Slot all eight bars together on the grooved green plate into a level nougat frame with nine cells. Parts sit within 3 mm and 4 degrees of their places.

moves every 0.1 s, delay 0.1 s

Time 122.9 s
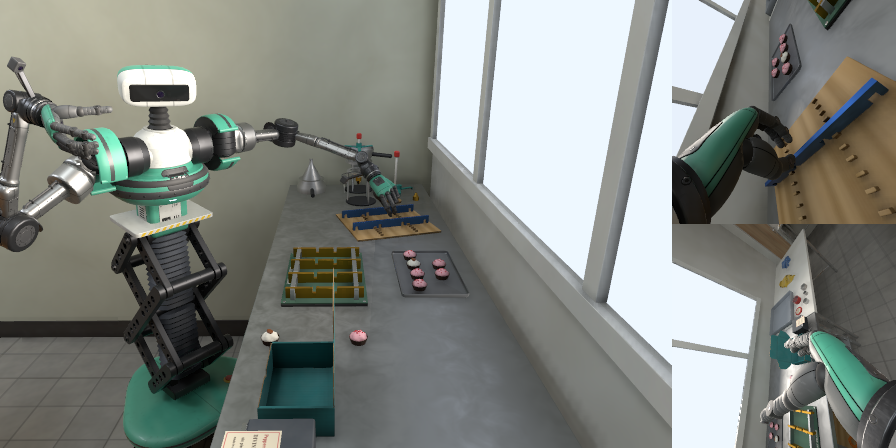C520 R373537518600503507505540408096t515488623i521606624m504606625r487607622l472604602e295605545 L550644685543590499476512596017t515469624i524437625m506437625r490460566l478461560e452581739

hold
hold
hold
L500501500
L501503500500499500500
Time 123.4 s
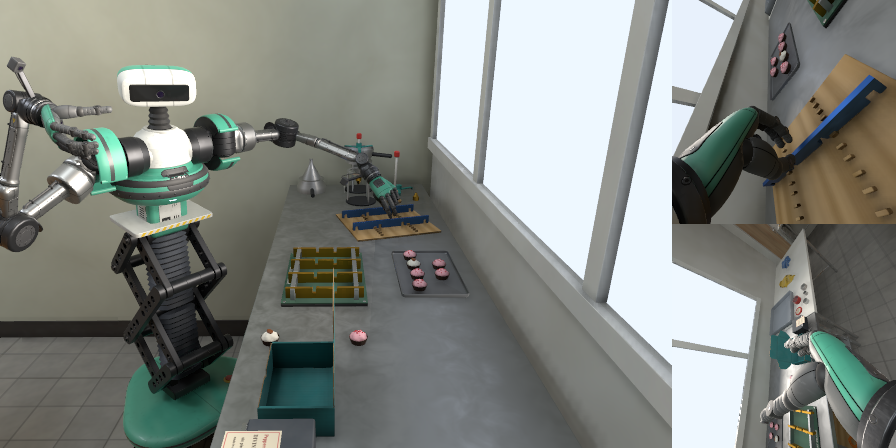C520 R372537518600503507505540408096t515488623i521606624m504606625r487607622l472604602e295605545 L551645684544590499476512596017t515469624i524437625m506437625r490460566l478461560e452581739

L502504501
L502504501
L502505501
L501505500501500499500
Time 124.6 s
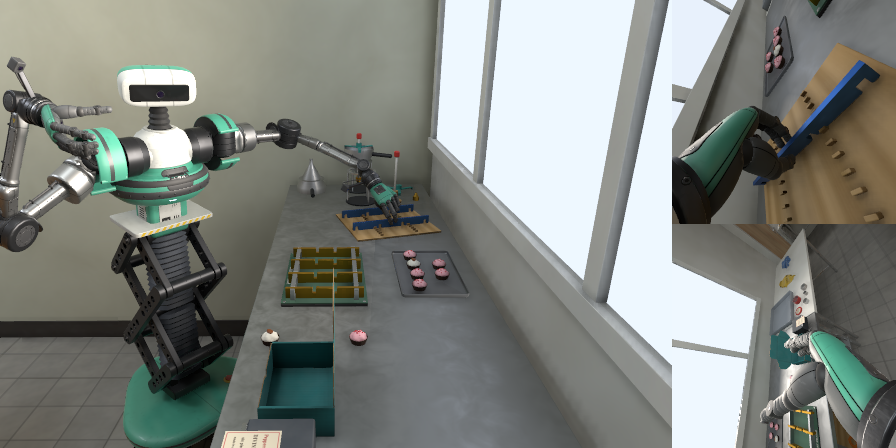C520 R372537518600503507505540408096t515488623i521606624m504606625r487607622l472604602e295605545 L552652685544590500475512596017t515469624i524437625m506437625r490460566l478461560e454581737

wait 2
Lt500496500i500504500m500504500
hold
Lt500496500i500504500m500504500
Lt500496500i500504500m500505500
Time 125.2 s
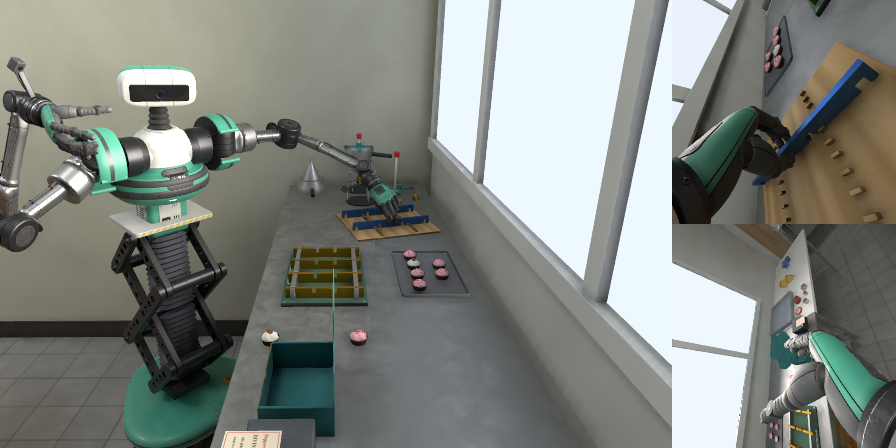C520 R372537518600503507505540408096t515488623i521606624m504606625r487607622l472604602e295605545 L552652685544590500475512596010t515466624i524441625m506441625r490460566l478461560e454581736

Lt500496500i500504500
Lt500496500i500504500m500502500
Lt500501500i500505500m500499500
Lt500495498i500501499m500503498
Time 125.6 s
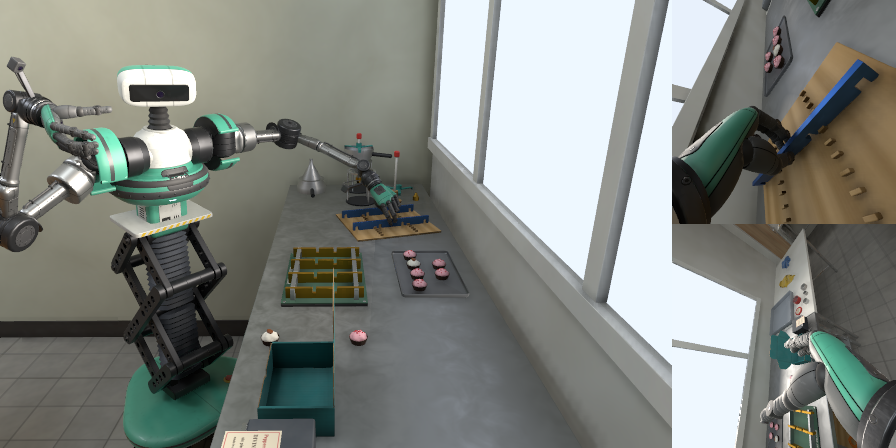C520 R372537518600503507505540408096t515488623i521606624m504606625r487607622l472604602e295605545 L552652685544590500475512596006t515464625i524444625m506443626r490460566l478461560e454581736

Lt501489496i499503498m500506497r500499498l501500498
Lt502482494i498505497m500508497r500500497
Li498507497r500500497l501500497
Lt502485495r500500497
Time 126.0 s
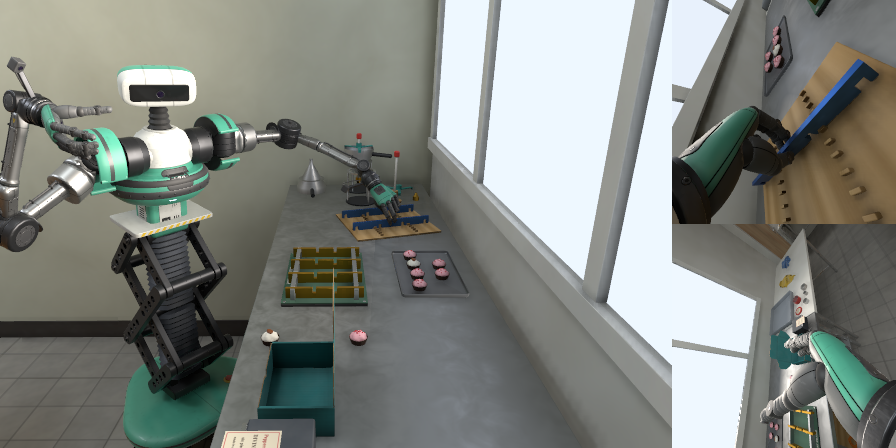C520 R373537518600503507505540408096t515488623i521606624m504606625r487607622l472604602e295605545 L552652685544590500475512596003t515462624i523444625m507444625r490460564l479461558e454581737

Lr500500497l501500497
Lr500500497
Lr500500497l500500498
L500497500r500499497l500500498
L500493500
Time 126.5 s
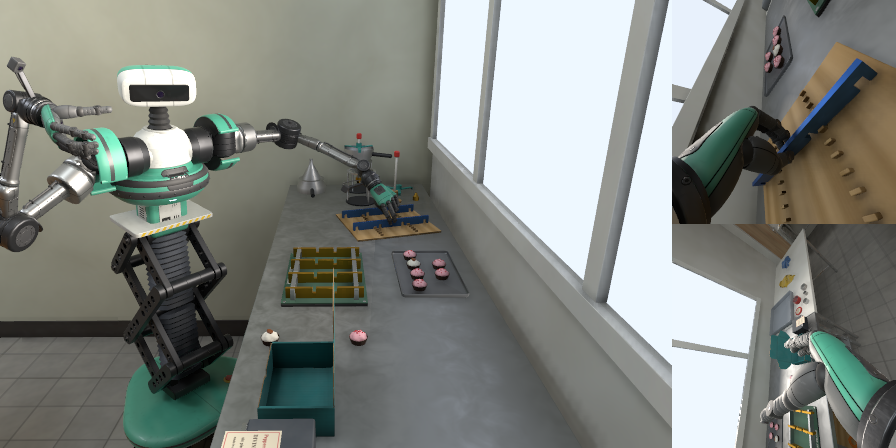C520 R372537518600503507505540408096t515488623i521606624m504606625r487607622l472604602e295605545 L552652685544590500475512596003t515462624i523444625m507444625r490460559l479461554e454581737

L500486500r500499498l500499498
L500478500
L498470499500499500500
L497463495500498500500m499508496r499499499l500499499
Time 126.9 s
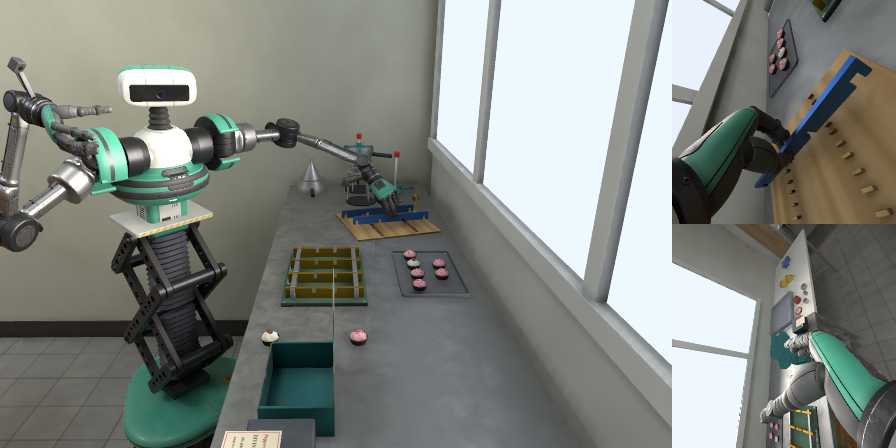C520 R373537518600503507505540408096t515488623i521606624m504606625r487607622l472604602e295605545 L551644685544590500475512596003t516462624i523444625m507444625r491459557l479460552e452580739

L492468484500495500500
L486481470500490499500
L481491460499486499500r500498499l500499499
L479496456498485498500
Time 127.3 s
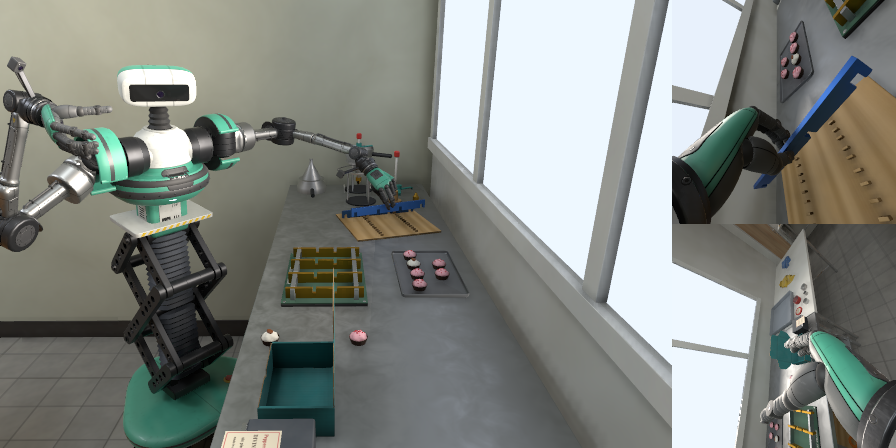C520 R372536518600503507505540408096t515488623i521606624m504606625r487607622l472604602e295605545 L547635676544590505465512593003t516462624i523444625m506444625r490458556l478459552e450579741

L479498455498484498500
L479499453499483498500
L478499452499483498500
L478498451498483498500
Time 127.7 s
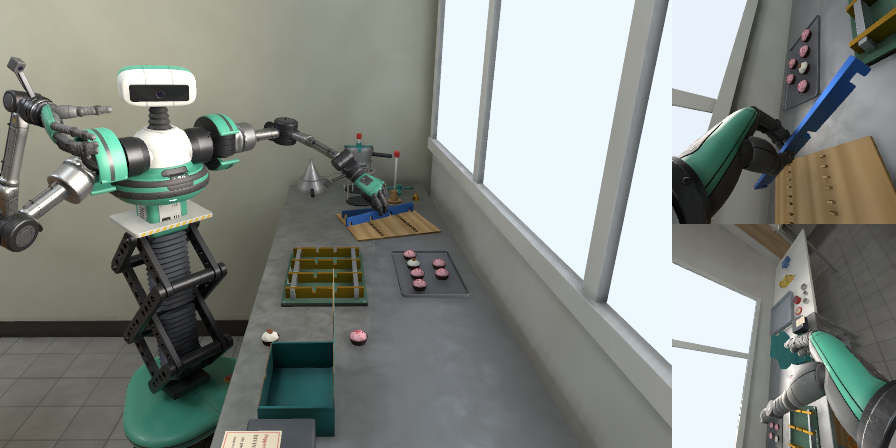C520 R372536518600503506505540408096t515488623i521606624m504606625r487607622l472604602e295605545 L536635655544589514443515581003t516462624i523444625m506444625r490457556l478458551e454579737

L478497451498482498500
L478498450498482497500e529502462
L477499450498482498500
L478497450499482498500
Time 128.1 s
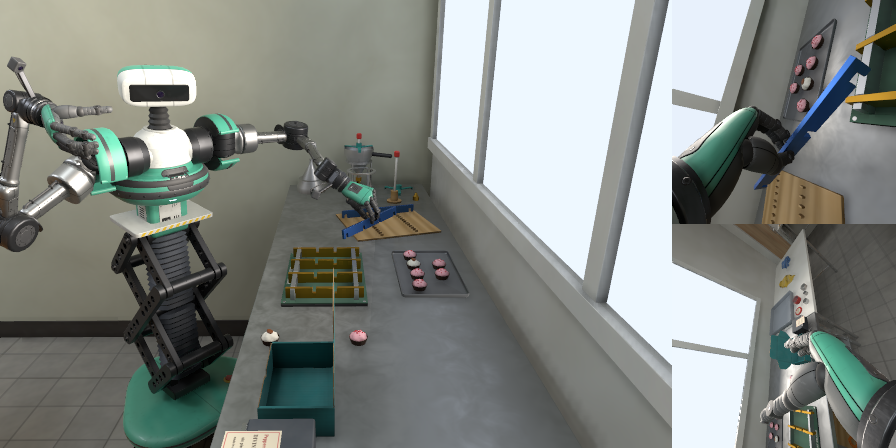C520 R373537518600503506505540408096t515488623i521606624m504606625r487607622l472604602e295605545 L526634634542588523425520563003t516462624i523444625m506445625r490457556l478458551e465581721

L477500451499483498500t500485495i499506498
L477500451499483498500
L477499451499483498500
L477498451499482498500e507505431
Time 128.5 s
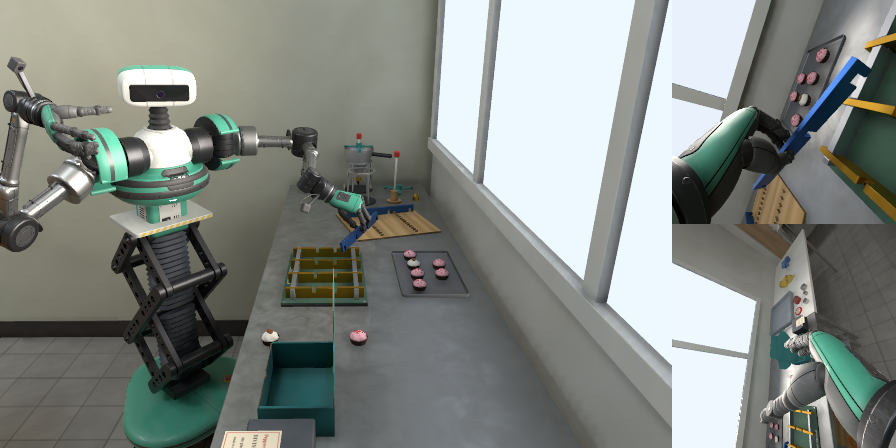C520 R373537518600503506505540408096t515488623i521606624m504606625r487607622l472604602e295605545 L517634616537588530413522544003t515462624i523444625m506444625r490457556l478458551e472583702

L477499451499483498500e500505429
L477498450499483498500e493505429
L477499451499483498500e486506431
L479499456499485498500e481505438
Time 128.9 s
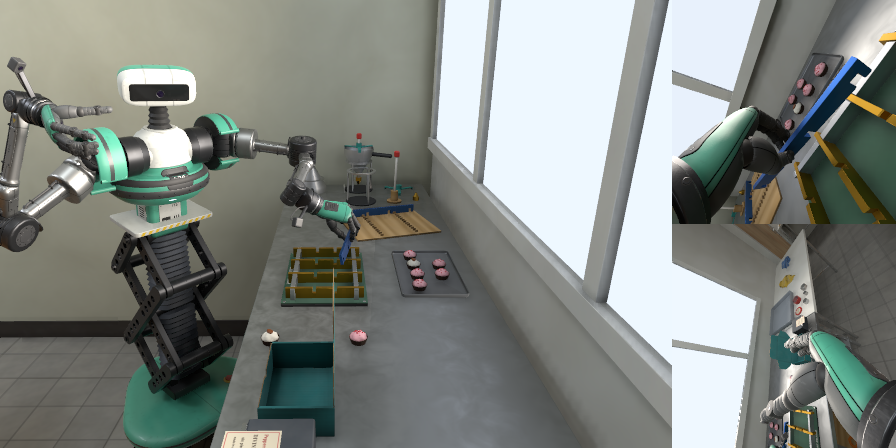C520 R373537518600503506505540408096t515488623i521606624m504606625r487607622l472604602e295605545 L505634594530588538405525517003t515462624i523444625m506444625r490457556l478458551e470586665

L482501462499488499500e479505448
L487508473499491499500e481507462
L491513484499494499500
L496512492
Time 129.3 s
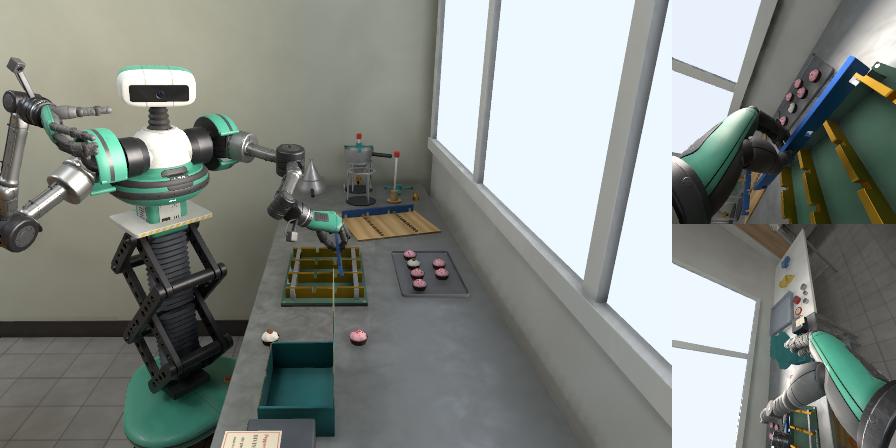C520 R372537518600503506505540408096t515488623i521606624m504606625r487607622l472604602e295605545 L498638582525588541403526502003t515462624i523444625m506444625r490457556l478458551e462589647

L499509497
L500505500
hold
hold
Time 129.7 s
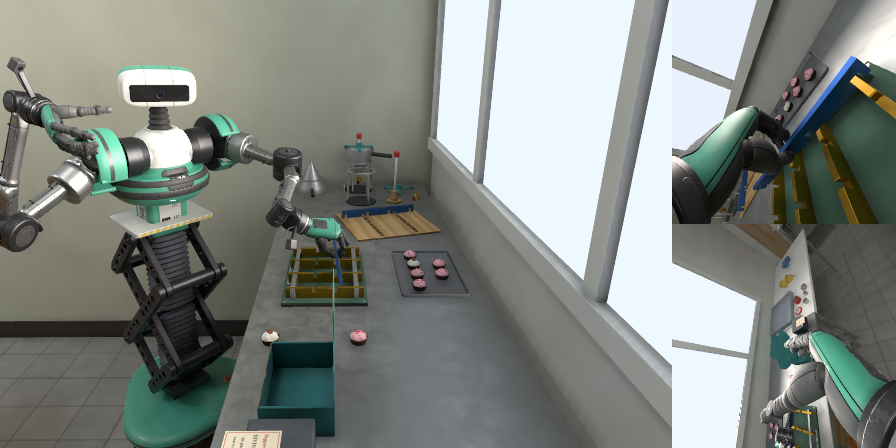C520 R373537518600503507505540408096t515488623i521606624m504606625r487607622l472604602e295605545 L498641581525588541404526502003t515462624i523444625m506444625r490457556l478458551e461590646

hold
L500500501
L499502501500502501500
L498504502500503502500
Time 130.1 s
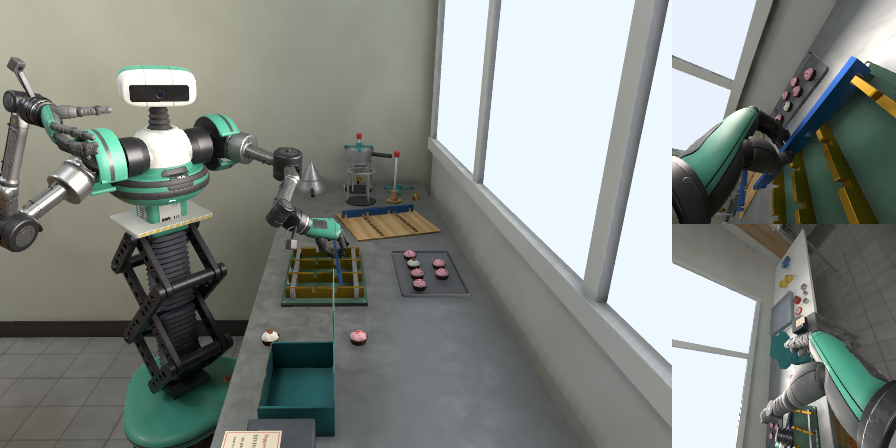C520 R372537518600503507505540408096t515488623i521606624m504606625r487607622l472604602e295605545 L498641581525588541403526503003t515462624i523444625m506444625r490457556l478458551e461590647

L498504502501503502500
L499504502501502502500
L499504502501502501500
L499504502500502501500
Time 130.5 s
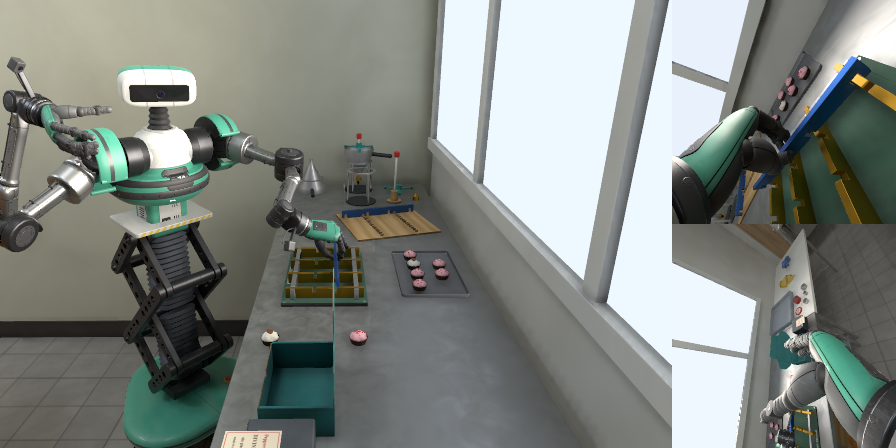C520 R373537518600503507505540408096t515488623i521606624m504606625r487607622l472604602e295605545 L498643582524588541403523506003t515462624i523444625m506444625r490457556l478458551e462591648

L499505501
L500505500
L500505500
L500507500
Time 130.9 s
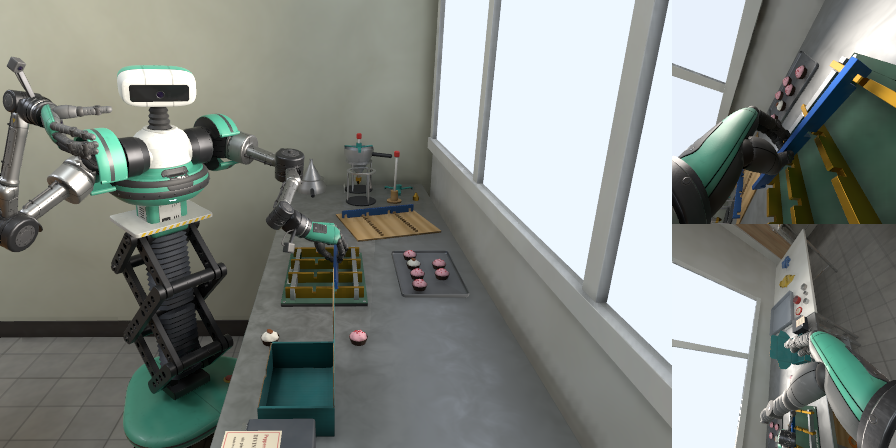C520 R372536518600503507505540408096t515488623i521606624m504606625r487607622l472604602e295605545 L498645582524588540403523508003t515462624i523444625m506445625r490457556l478458551e462592649

L500509500
L501510501
L502500500
Lm499506498
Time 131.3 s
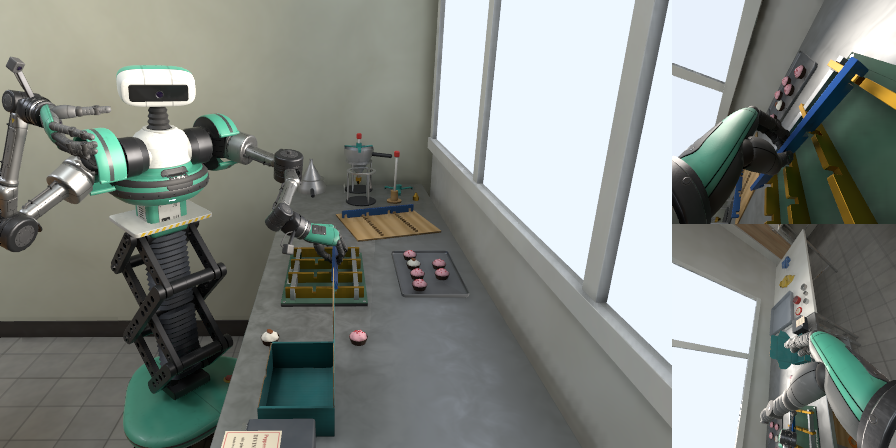C520 R372537518600503507505540408096t515488623i521606624m504606625r487607622l472604602e295606545 L497645582524588540403523508003t514462624i523444625m506445625r490457556l478458551e462592649

hold
L500499501
hold
hold
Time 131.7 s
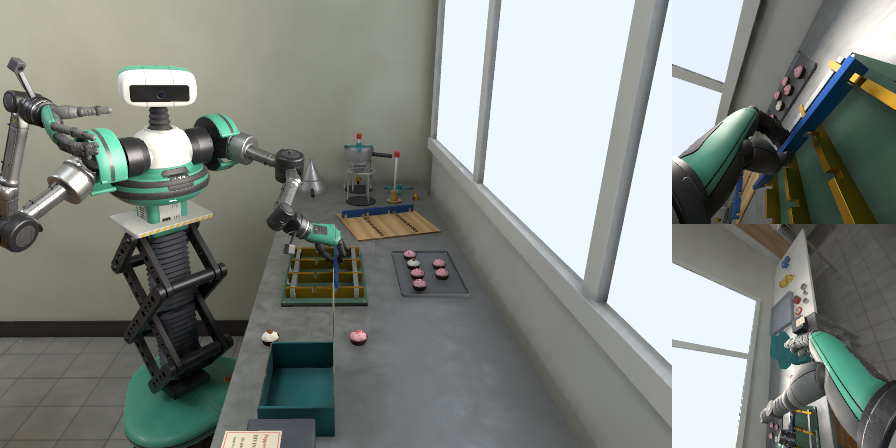C520 R372537518600503507505540408096t515488623i521606624m504606625r487607622l472604602e295605545 L498645582524588541403523508003t514462624i524444625m506444625r490457556l478458551e462592649

hold
L500498501
L500496501
L500497501501500501500
L500501500501499502500
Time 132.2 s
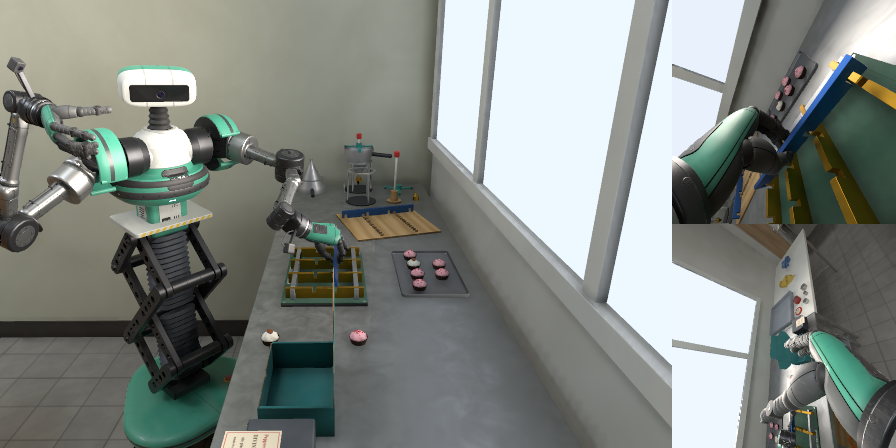C520 R373537518600503507505540408096t515488623i521606624m504606625r487607622l472604602e295605545 L498645582524588541403522508003t514462624i524444625m506444625r490457556l478458551e462592649

L500504500501499503500
L500505500501499503500
L500504500501499502500
L500504500501499502500
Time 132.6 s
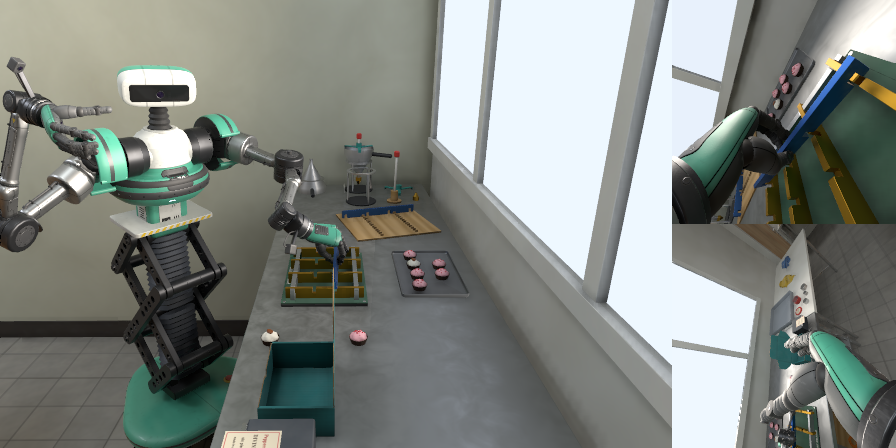C520 R372537518600503507505540408096t515488623i521606624m504606625r487607622l472604602e295605545 L498646582520588542402519507003t514462624i524444625m506444625r490457556l478458551e461593648

L500503500
L500501500500500501500
hold
hold
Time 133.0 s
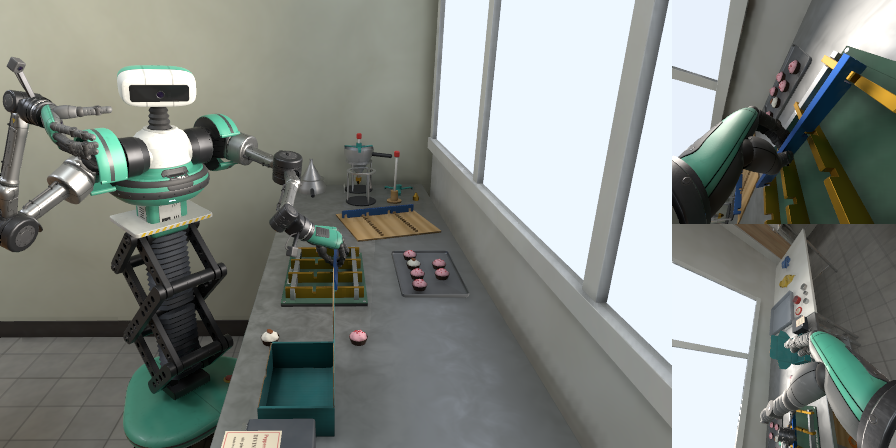C520 R372537518600503507505540408096t515488623i521606624m504606625r487607622l472604602e295605545 L498648582518588543402516506003t514462624i524444625m506444625r490457556l478458551e460593647

hold
L499500500501500499500
L499501499503499498500
L499502499503499498500
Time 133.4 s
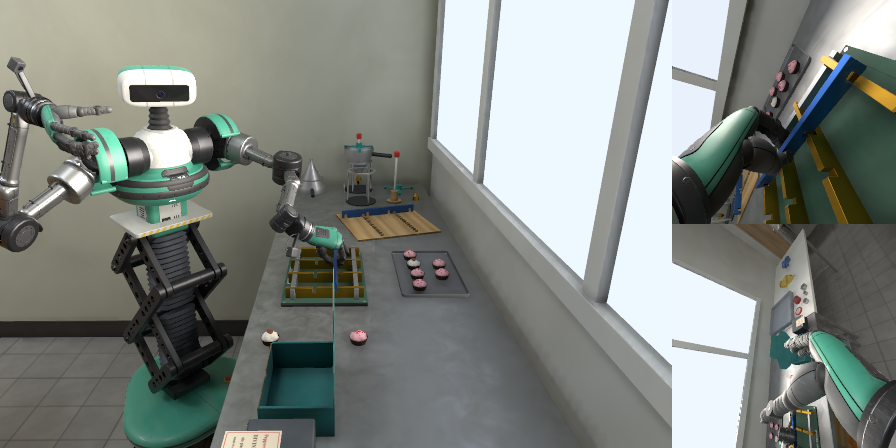C520 R373537518600503507505540408096t515488623i521606624m504606625r487607622l472604602e295605545 L498648582518587545402518506003t514462624i524444625m506444625r490457556l478458551e459594646

L500503499
L499503500
L498502500
L498501500500500501500t503486495m500508496
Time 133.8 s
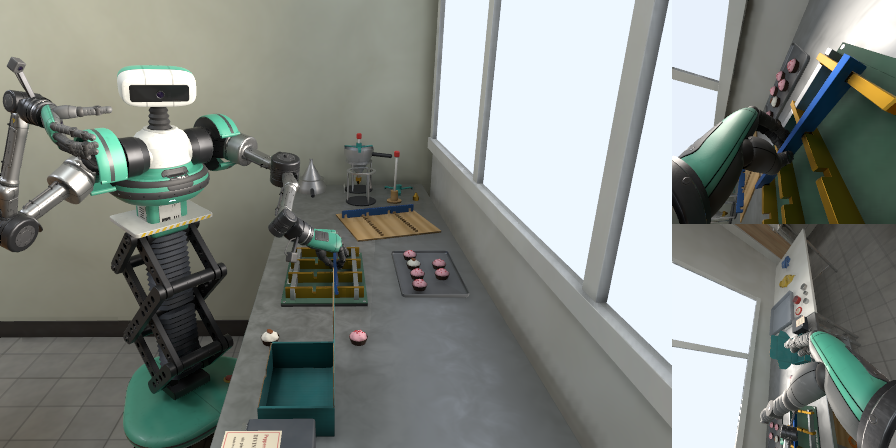C520 R373537518600503507505540408096t515488623i521606624m504606625r487607622l472604602e295605545 L497649581519587546402518506003t514462624i524444625m506444625r490457556l478458551e459594645

L498501500500500503500
L499501500500500507500
L501503500500500510500
L502504501500500511500
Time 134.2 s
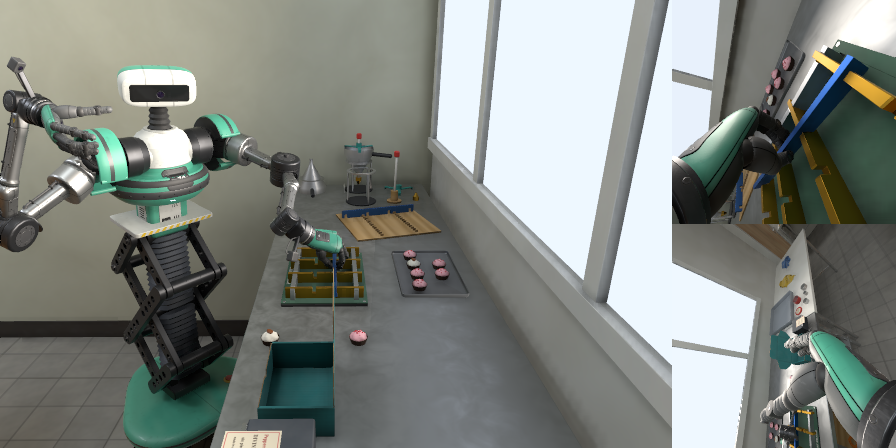C520 R373537518600503507505540408096t515488623i521606624m504606625r487607622l472604602e295605545 L497650581511588546401509506003t514462624i524443625m506444625r490457556l478458551e458594645

L502504501500500510500
L502503500500500506500
L501503500
L500502500
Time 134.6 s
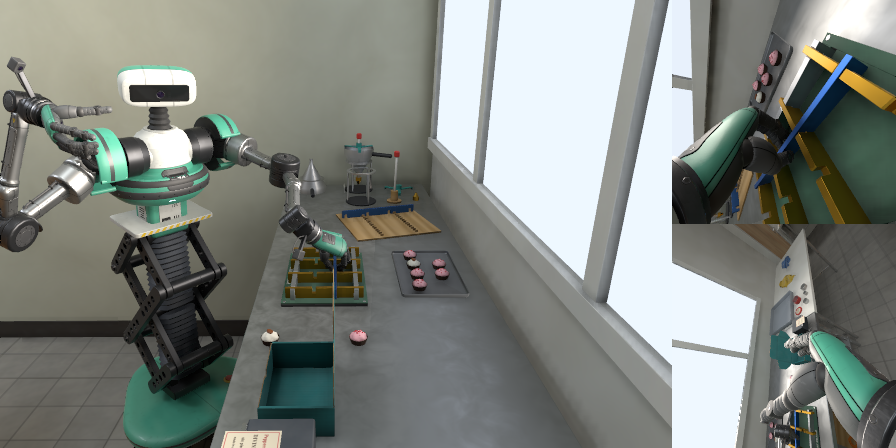C520 R372537518600503507505540408096t515488623i521606624m504606625r487607622l472604602e295605545 L497652581503588547400500506003t515462624i524444625m506444625r490457556l478458551e458595644

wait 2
Lt502491497i499505498m500505497
Lt500498499i500501499m500501499
Lt500501500i500499500m500499500
Lt500501500i500498500m500498500
Lt500502500i500498500m500498500
Lt500502500i500497500m500497500
Lt500505500i500495500m500495500r500501502l500501501
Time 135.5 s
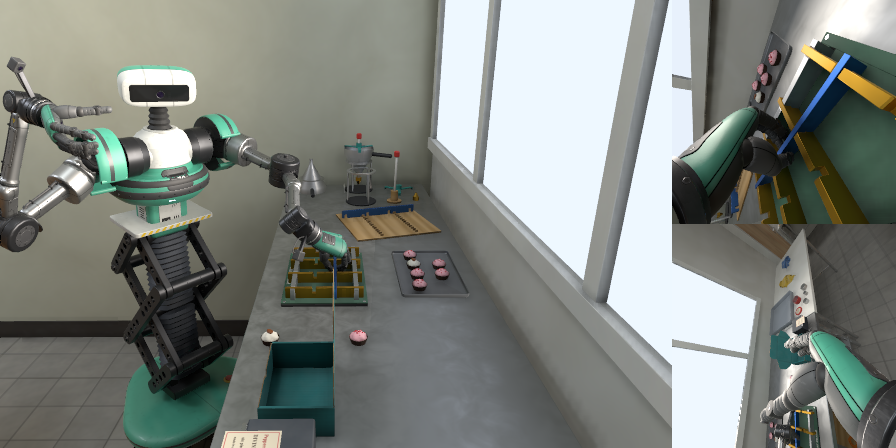C520 R372537518600503507505540408096t515488623i521606624m504606625r487607622l472604602e295605545 L497653581503588547400500506008t514465624i524441625m506442625r490457556l478458551e458595644

L500500500t501504500i500497500r500504504l501503503
Lr500501505l500501504
Lr500501503l501501503
Lr500499505l500499504
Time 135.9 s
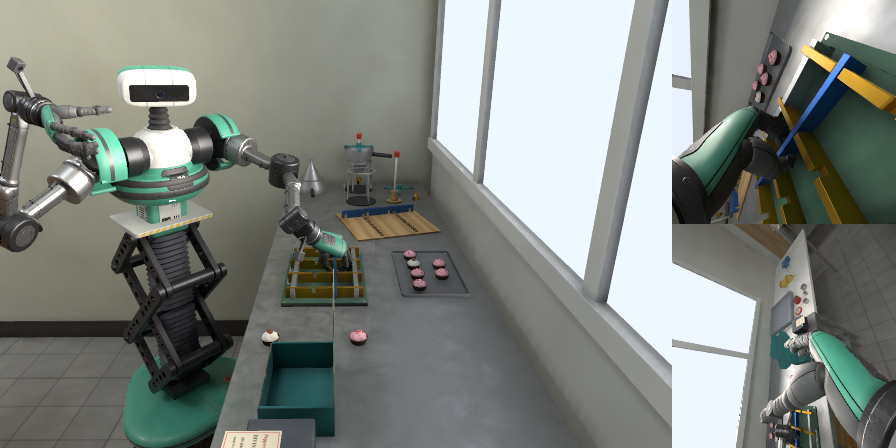C520 R372537518600503507505540408096t515488623i521606624m504606625r487607622l472604602e295605545 L497653581503588547400500506016t515469624i524438625m506437625r490459559l478461553e458595644

Ll501501504
Ll501501504
Lr500500502
L500498501r500501501l500500501
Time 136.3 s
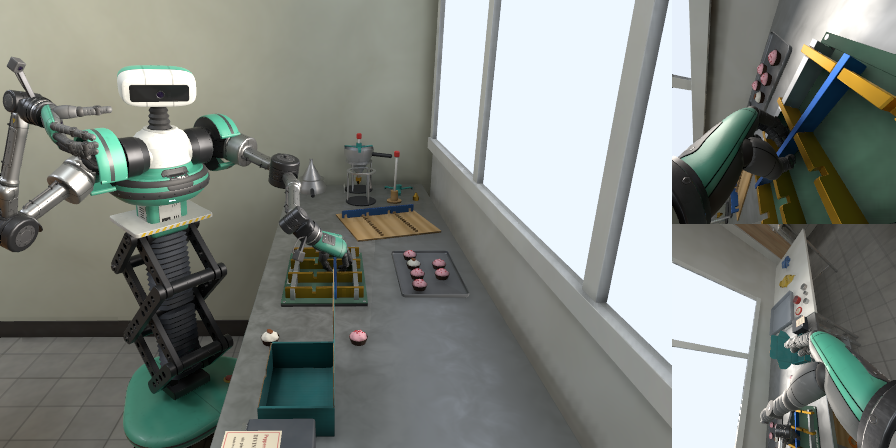C520 R372537518600503507505540408096t515488623i521606624m504606625r487607622l472604602e295605545 L497653581503588547400500506017t515469624i524438625m506437625r490459565l479461559e458595644

L500492501r500501501
L500484500r500501501
L500474500
L501469505499498500500e508484507
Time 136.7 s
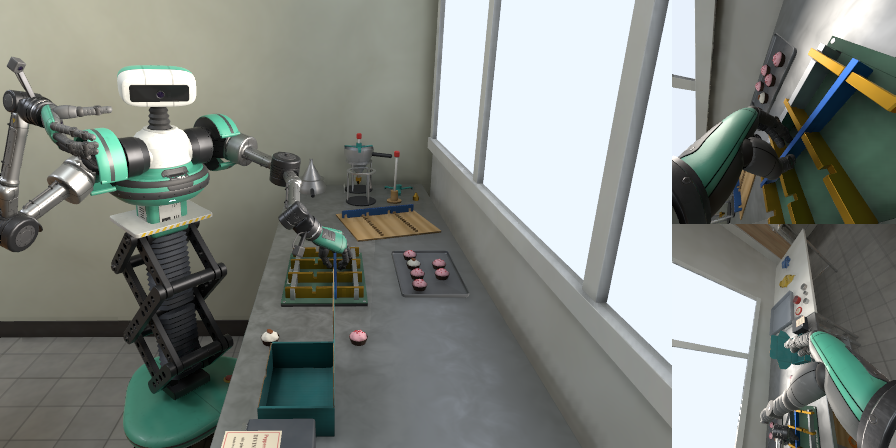C520 R372537518600503507505540408096t515488623i521606624m504606625r487607622l472604602e295605545 L497647581503588547400500506017t515469624i524438625m506437625r490460566l479461559e459592645

L505467517498494498500
L509472530497490495500
L512484540496487493500
L514495546495484492500
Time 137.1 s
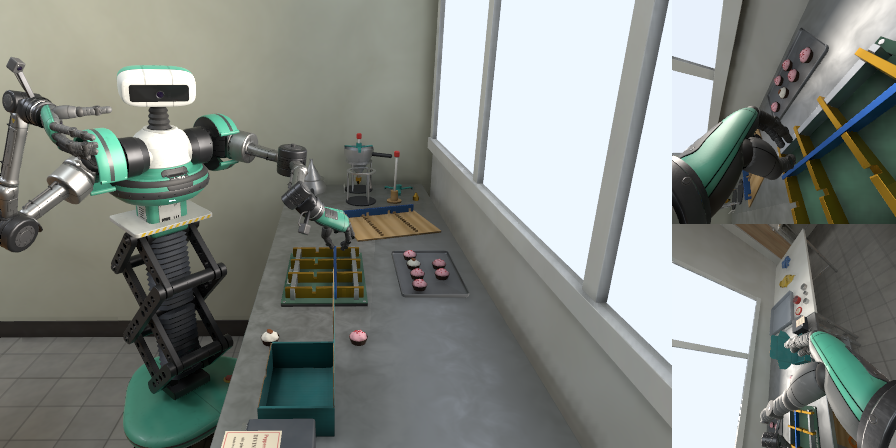C520 R372537518600503507505540408096t515488623i521606624m504606625r487607622l472604602e295605545 L501635592503590543400507493017t515469624i524438625m506437625r490460566l479461559e466588655

L514500548495483491500
L514500548495483491500e512495538
L514500548495484492500e511485536
L514500548495484492500e508484535
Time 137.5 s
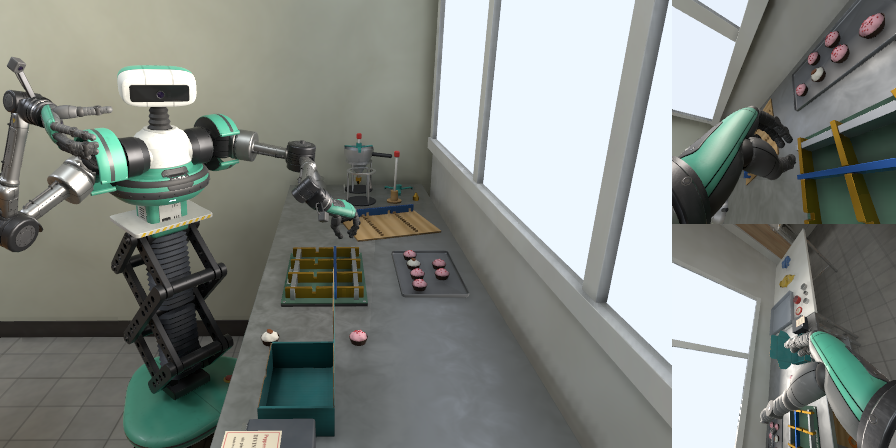C520 R373537518600503507505540408096t515488623i521606624m504606625r487607622l472604602e295606545 L507635610505593536406517471017t515469624i524438625m506437625r490460566l479461559e471588668

L514500548495483492500e505488534
L514499548495483492500e503490533
L514500548496483492500e501492532
L514500547496484491500e499494533
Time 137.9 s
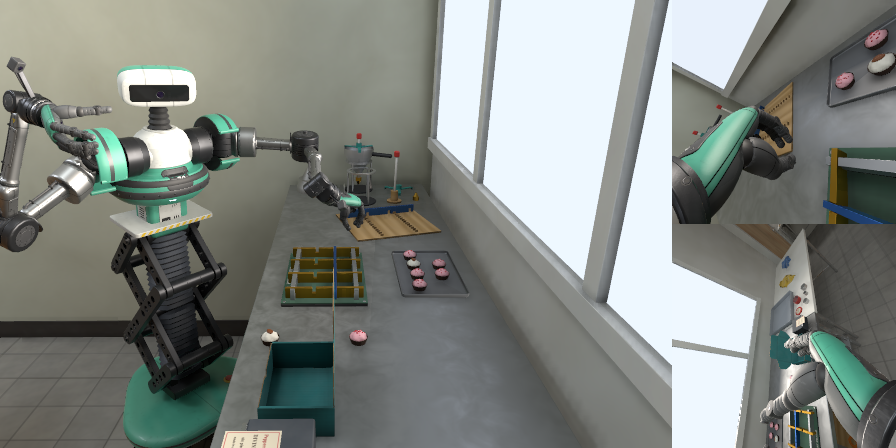C520 R372537518600503507505540408096t515488623i521606624m504606625r487607622l472604602e295606545 L513636630509595530418524448017t515469624i524438625m506437625r490460566l479461559e473583683

L513500547495484491500e498496531
L513500547495484491500e496498532
L514499547495483492500
L514500547495483492500
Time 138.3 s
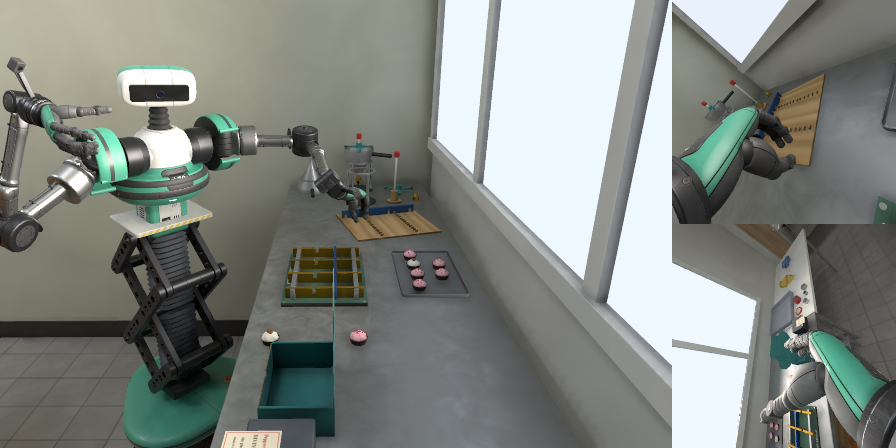C520 R372536518600503507505540408096t515488623i521606624m504606625r487607622l472604602e295605545 L521636652515596525439529426017t515469624i524438625m506437625r490460566l479461559e472581701

L513500547495484491500
L513500547495484491500
L513500547495484491500
L514500547496483491500
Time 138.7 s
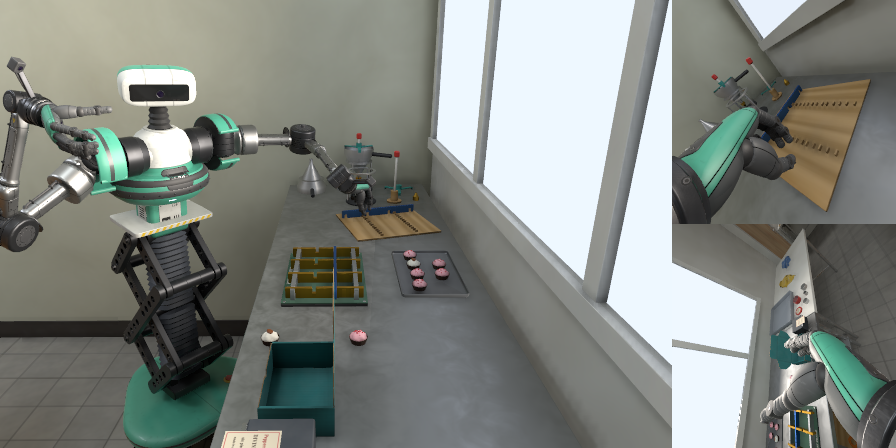C520 R372537518600503507505540408096t515488623i521606624m504606625r487607622l472604602e295606545 L528636672521595521463528412017t515469624i524438625m506437625r490460566l479461559e469582713

L514499547495483491500
L514500547495484491500
L513500547495484491500
L513500546495484491500
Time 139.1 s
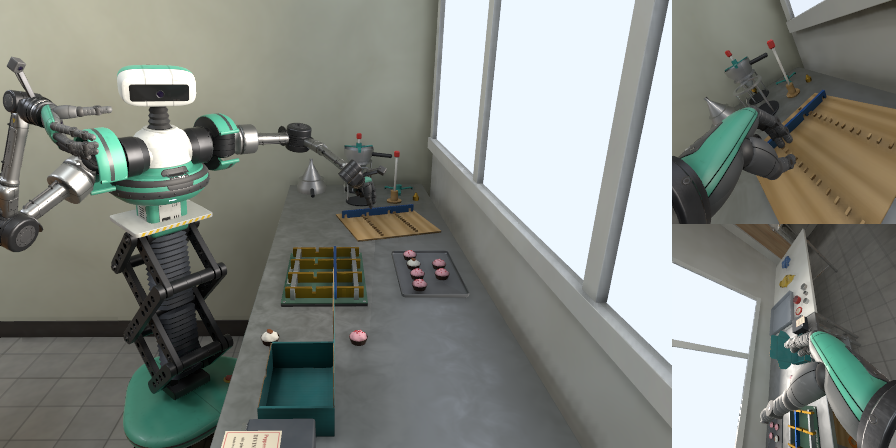C520 R372537518600503507505540408096t515488623i521606624m504606625r487607622l472604602e295606545 L534636692528594520489524404017t515469624i524438625m506437625r490460566l479461559e465582722

L513500546495484491500
L513501546495484492500
L512502543495485492500
L511506537496487493500
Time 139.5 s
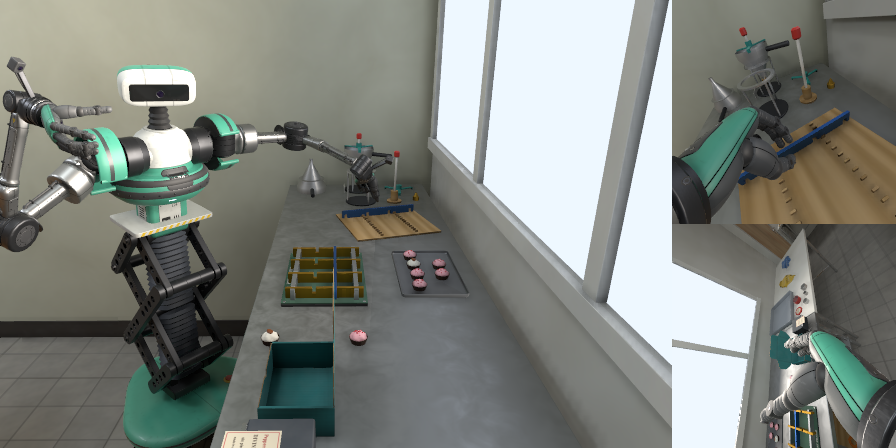C520 R372537518600503507505540408096t515488623i521606624m504606625r487607622l472604602e295605545 L540636709534592520512517402017t515469624i524438625m506437625r490460566l479461559e462581726

L508515527498490494500
L504520516499494497500
L502518506
L500512501500500499500
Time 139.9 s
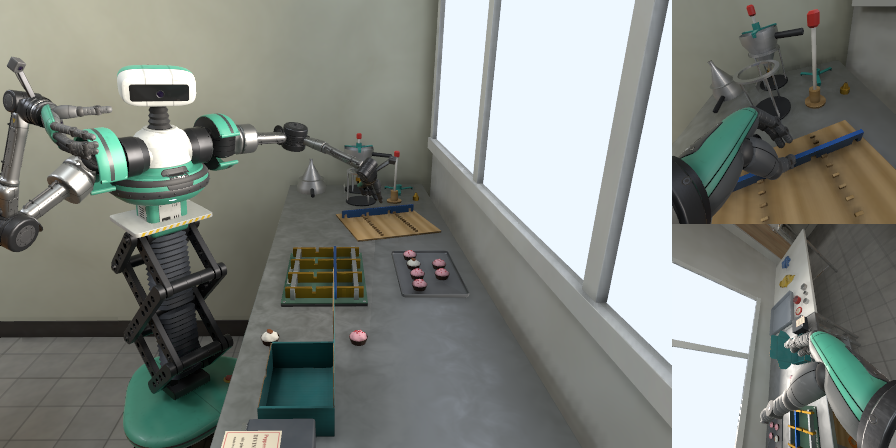C520 R373537518600503507505540408096t515488623i521606624m504606625r487607622l472604602e295605545 L543644719537590521525512404017t515469624i524438625m506437625r490460566l479461559e462583726

L499505500
hold
hold
hold
L500500500
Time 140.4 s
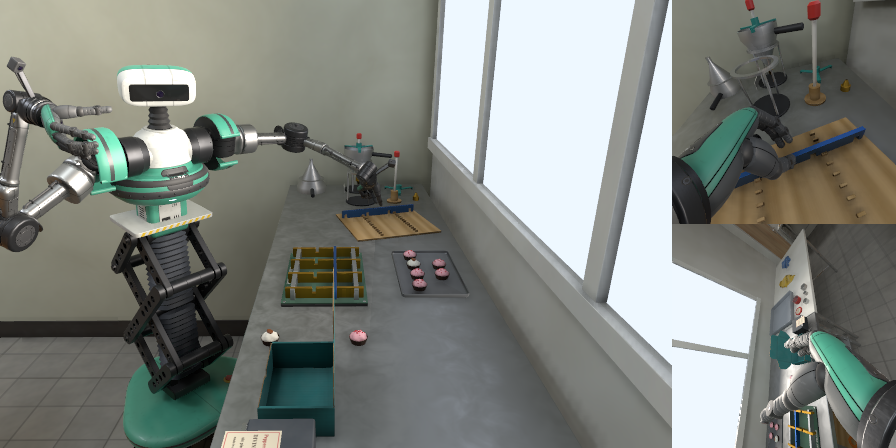C520 R372536518600503507505540408096t515488623i521606624m504606625r487607622l472604602e295605545 L543645719538590521525512404017t515469624i524438625m506437625r490460566l479461559e462583726

L499502500
L498505500
L498506499
L498505499
L498505499
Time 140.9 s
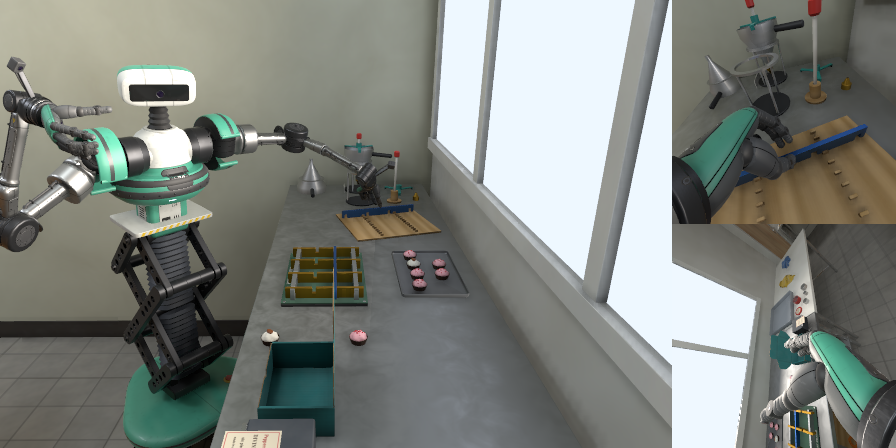C520 R372537518600503507505540408096t515488623i521606624m504606625r487607622l472604602e295605545 L543647719538590521525512404017t515469624i524438625m506437625r490460566l479461559e462583726

L499505500
L499505500
L499505500
L500506500
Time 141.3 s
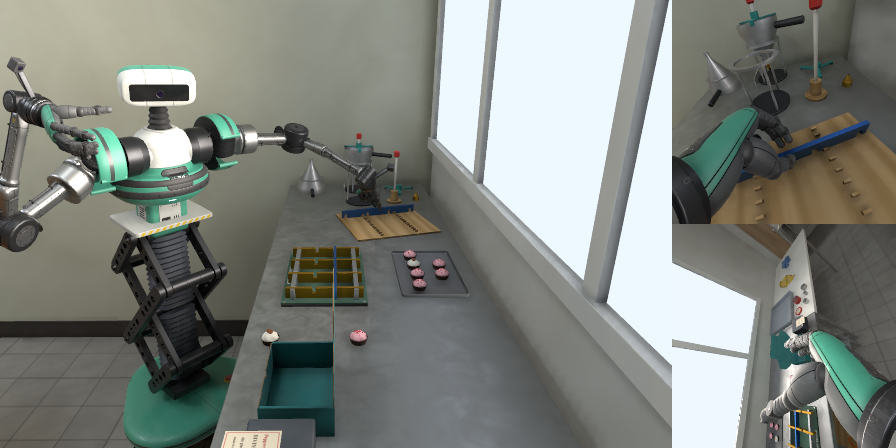C520 R372537518600503507505540408096t515488623i521606624m504606625r487607622l472604602e295605545 L542649719538590521525512404017t515469624i524438625m506437625r490460566l479461559e462584726

L500506500
L500506500
L500505500
L500505500
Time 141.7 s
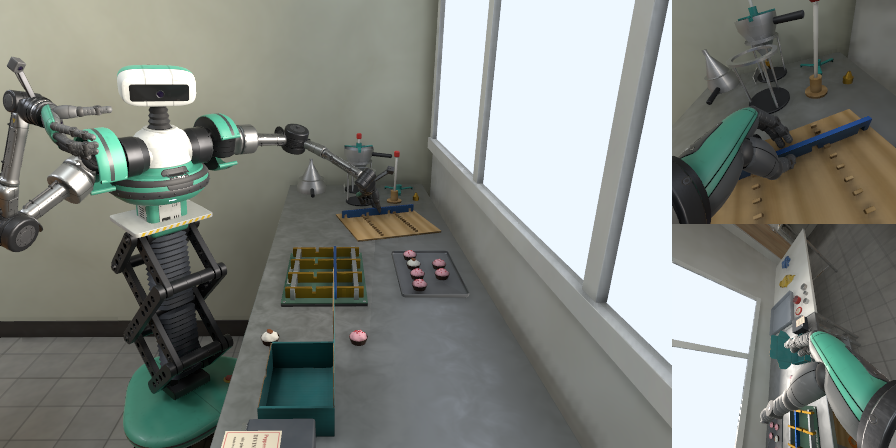C520 R372537518600503507505540408096t515488623i521606624m504606625r487607622l472604602e295605545 L542652719538590521525512404017t515469624i524438625m506437625r490460566l479461559e462584725

L500505500
hold
hold
hold
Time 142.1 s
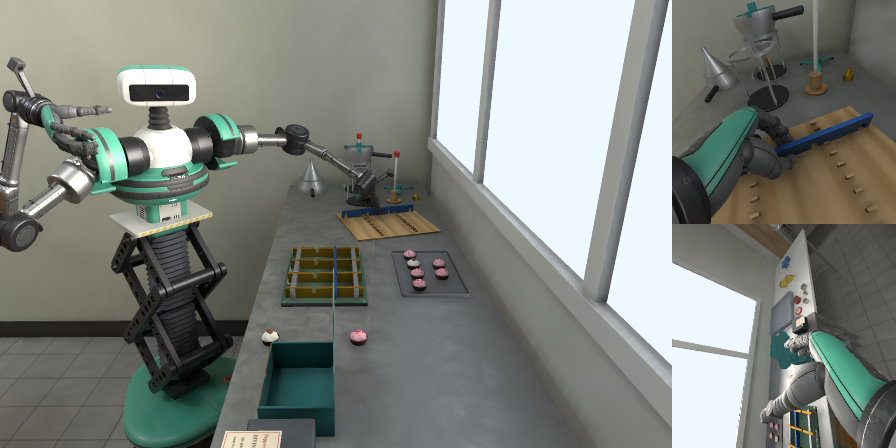C520 R372537518600503507505540408096t515488623i521606624m504606625r487607622l472604602e295605545 L542654718538590521525512404017t515469624i524438625m506437625r490460566l479461559e463585725

Lt500496500i500503500m500504500
Lt500495500i500504500m500505500
Lt500495500i500504500m500505500
Lt500495500i500504500m500505500
Lt500495500i500504500m500505500
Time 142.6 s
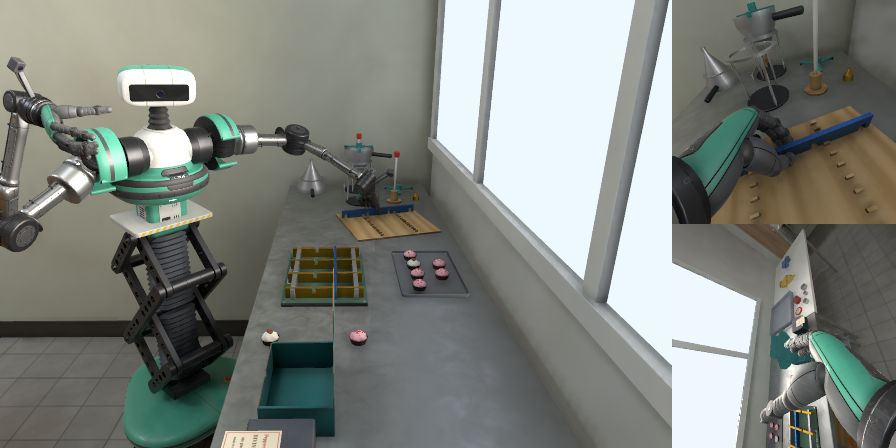C520 R372537518600503507505540408096t515488623i521606624m504606625r487607622l472604602e295605545 L542653718538590521525512404008t515465624i524441625m506442625r490460566l479461559e463585725

Lt500501500i500503500m500505500
Lt500495498i499502499m500502498
Lt501488496i499504498m500504497r500500497l500499498
Lt502482493i499505497m499505496l501500497
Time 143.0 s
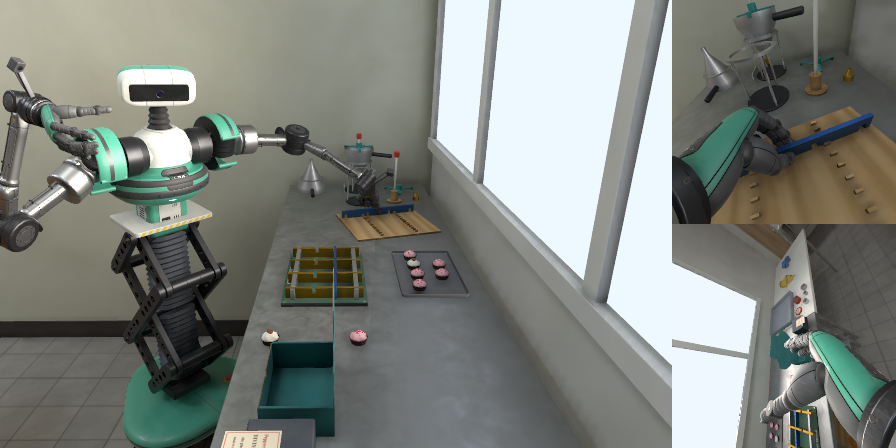C520 R372537518600503507505540408096t515488623i521606624m504606625r487607622l472604602e295605545 L542653719538590521525512404005t515464624i524443625m507444625r490460565l478461559e462585725

Lt502484494i499506498m499506497r500500497l501499497
Lm499507497r500500497l501499498
Lt501486495i498507498r500500497l500500498
Lr500500497l500500498
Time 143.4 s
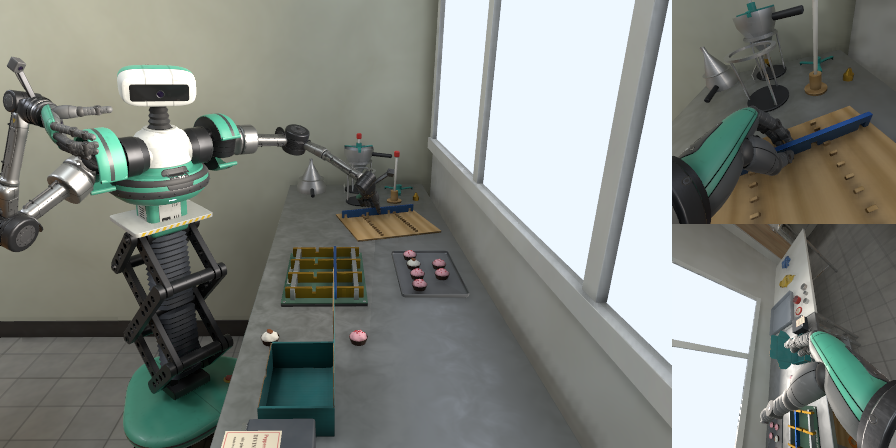C520 R372537518600503507505540408096t515488623i521606624m504606625r487607622l472604602e295605545 L542654718538590521525512404003t515462624i524443625m506444625r490460562l479460556e463585725

hold
Lr500499497l500499498
L499498500
L499494500
L500488500r499499498l500499498
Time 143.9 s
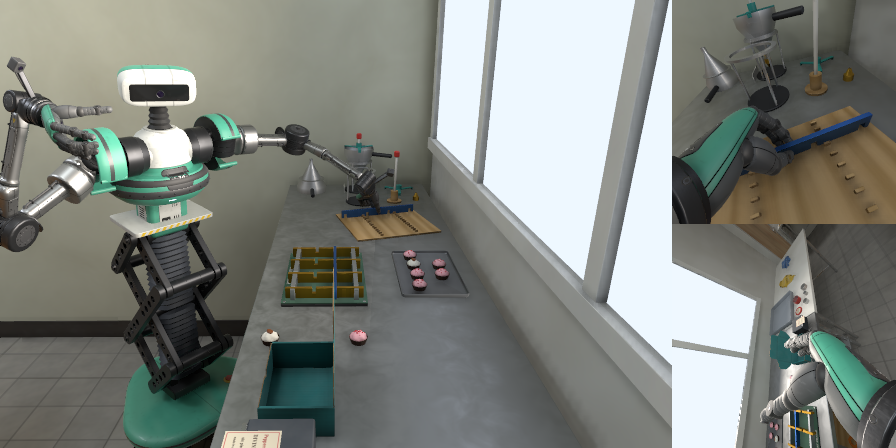C520 R373537518600503507505540408096t515488623i521606624m504606625r487607622l472604602e295605545 L542653719538590521525512404003t515462624i523443625m506444625r490459558l479459553e462585725

L500480500
L499472499499501500500
L498465496499502500500r500498499
L495465489500504500500
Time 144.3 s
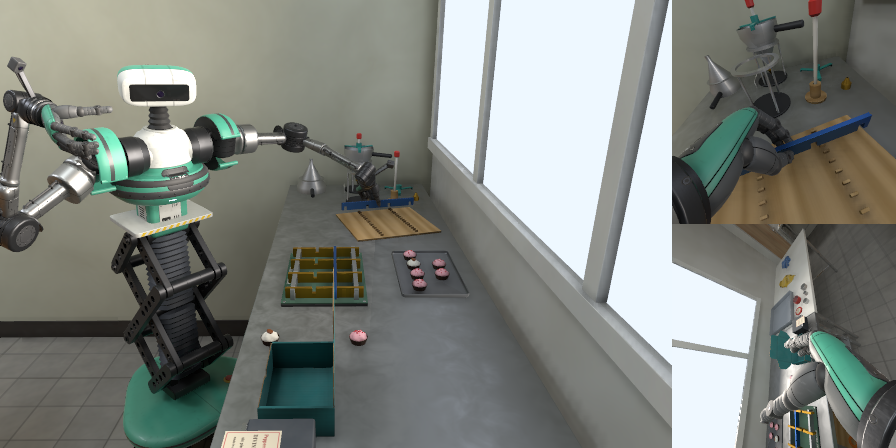C520 R373537518600503507505540408096t515488623i521606624m504606625r487607622l472604602e295605545 L542644718538590520524512404003t515462624i523443625m506444625r490458556l478458551e461583727

L489475473501510500500
L483487459502516499500
L480495453502518499500
L479499452501519499500
